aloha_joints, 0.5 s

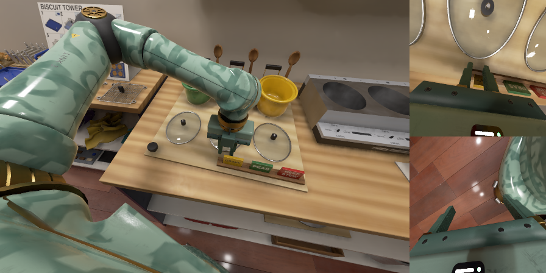R joints 31 32 -123 57 -141 21 -110, 83 -323 363, -26 0 -97, -1 100 0, 110. L joints 115 32 -107 118 121 -90 126, 434 110 888, 0 0 -100, 27 -96 0, 24. Torso joints 234. Base. Head 30 50. Camera 179 39 1263, 56 32 -77, 50 -87 0
[2.011, 0.566, -1.870, 2.059, 2.118, -1.578, 2.199, 0.22, 0.546, 0.559, -2.151, 0.995, -2.466, 0.372, -1.922, 1.00, 0.234, 0.000, 0.000, 0.000, 0.525, 0.873]

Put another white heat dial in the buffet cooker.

[1.978, 0.555, -1.887, 2.079, 2.057, -1.550, 2.227, 0.22, 0.546, 0.559, -2.151, 0.994, -2.465, 0.371, -1.923, 1.00, 0.234, 0.000, 0.000, 0.000, 0.524, 0.873]
